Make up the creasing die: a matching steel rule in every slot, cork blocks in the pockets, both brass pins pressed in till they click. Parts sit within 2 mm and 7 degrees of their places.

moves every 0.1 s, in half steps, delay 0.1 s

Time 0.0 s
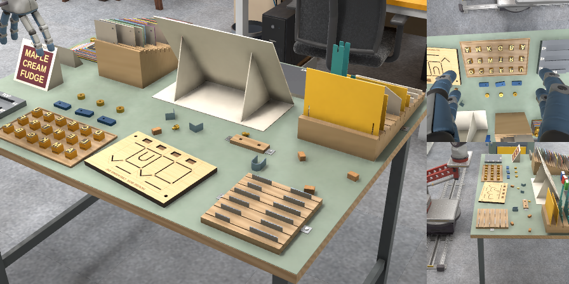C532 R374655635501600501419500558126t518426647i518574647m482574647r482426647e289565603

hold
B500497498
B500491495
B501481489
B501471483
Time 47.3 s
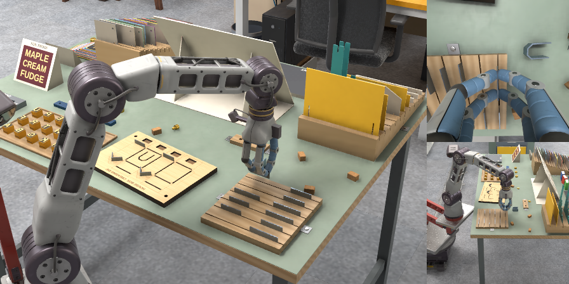C532 R524714569500600500557500583000t518493646i518507646m482506646r482493646e437644536

R392496548502506501500
R372498555502508501500
R369500556502508501500
R370498554501508503500
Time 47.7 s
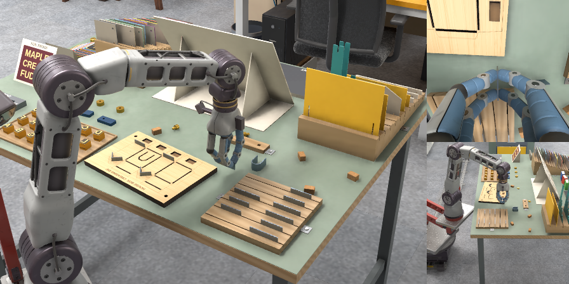C532 R501714579500600501560499580000t518493646i518507646m482506646r482493646e422639534

R378500552501508503500
R408514539
R444524524
R475520512501502503500
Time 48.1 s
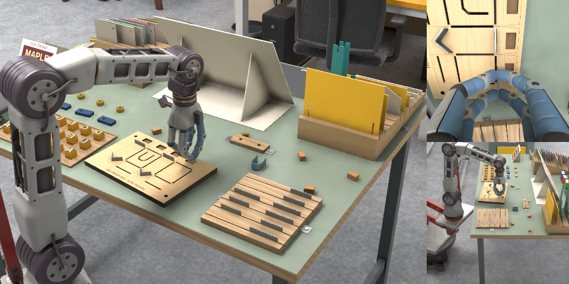C532 R479716588499600501564500577000t518493646i518507646m482506646r482493646e407637529

hold
hold
hold
hold
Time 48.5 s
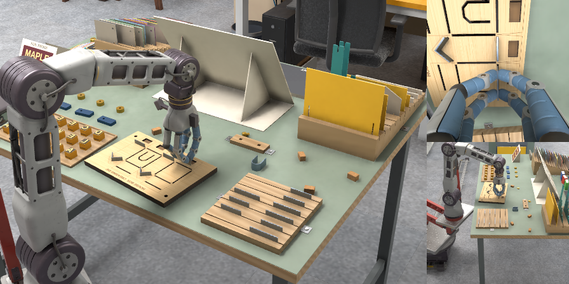C532 R477717589498600501564500576000t518493646i518507646m482506646r482493646e407637529

hold
R500504500
R500510500499500497500
R500512500
R500512500
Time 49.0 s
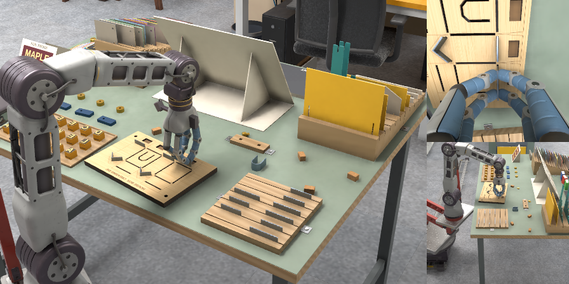C532 R477719589499600501564500577000t518493646i518507646m482506646r482493646e407637529

R500512500
R500510500
R500510500
R500510500
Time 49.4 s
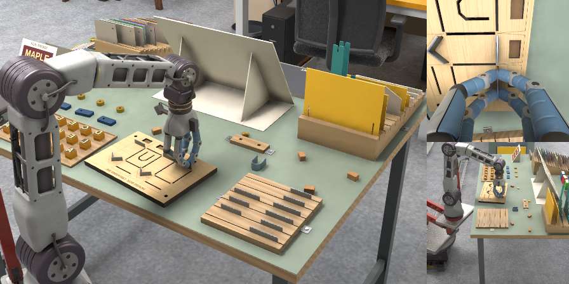C532 R477721589500600501564499577000t518493646i518507646m482506646r482493646e407637529

R500506500
R500502500
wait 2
R500502500t500506498i500492496m500491496r500508497
Rt500502499i500498499m500497499r500502499
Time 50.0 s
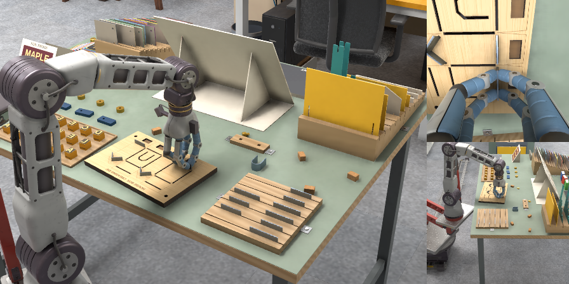C532 R477722589500600501564499576000t518493646i518507646m482506646r482493646e407637529

Rt500499500i500501500m500501500r500499500
hold
R500496500t500499500i500501500m500501500
R500490500t500499500m500501500r500499500
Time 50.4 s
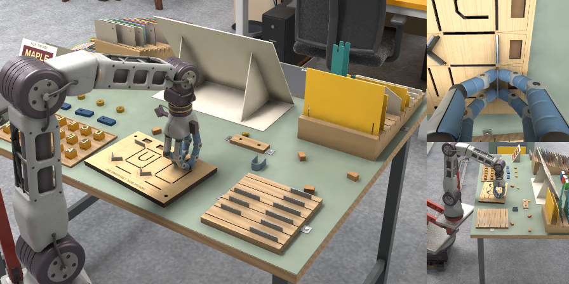C532 R477722589500600501564499576001t518492646i518508646m482507647r482491646e407637529

R500480500t500497500i500503500m500503500r500497500
R502474496m500503500
R513476484i500503500m500504500
R527482467500498500500t500499500i500502500
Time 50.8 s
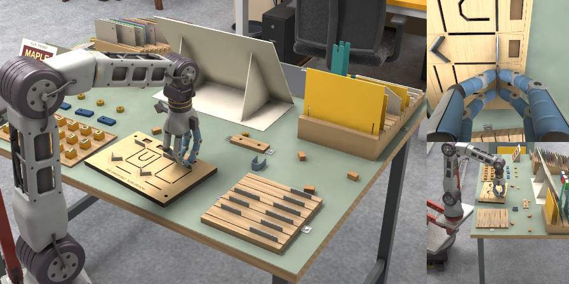C532 R477719589500600501564499577005t518489646i518510646m482510647r482489646e406637529

R552490435500496500500t500499500i500502500r500499500
R575496404498494499500t500499500r500499500
R588500389498492499500m500501500
R592502386498492499500
